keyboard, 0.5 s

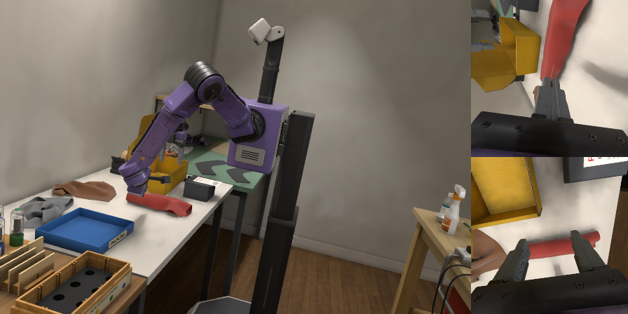R -202 381 1471, 0 100 0, 99 0 -17, 65. L -253 439 1247, -3 52 85, -9 85 -52, 2. Base. Camera 554, 4 22 98, 99 -17 0

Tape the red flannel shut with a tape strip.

R> a17 f49 s60
